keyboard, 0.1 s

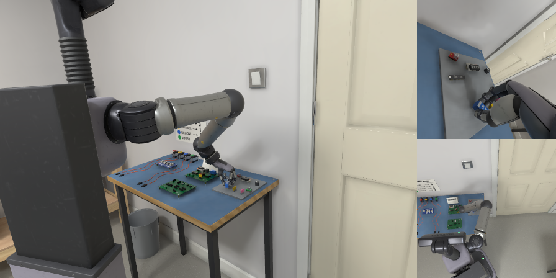R 47 461 1006, 0 100 0, 98 0 -17, 9, tips 13 27 104, 20 49 105, 6 50 105, -8 34 49. Base. Camera 495, -2 25 97, 100 7 0

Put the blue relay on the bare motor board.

> a4 r6 w1 q1 x9
